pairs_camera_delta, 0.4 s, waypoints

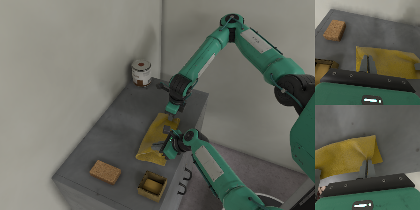R 62 56 1089, -14 65 75, 43 -65 63, 4. L -9 171 980, -69 21 69, 43 -65 63, 4. Camera 1794, 1 -70 -72

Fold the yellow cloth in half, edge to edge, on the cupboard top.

R: position x=-2 y=+10 z=+24 rotation rx=+0.0 ry=-3.1 rz=-3.4 grip=-4 | L: position x=+10 y=+14 z=+20 rotation rx=-0.1 ry=-3.9 rz=-3.7 grip=+2
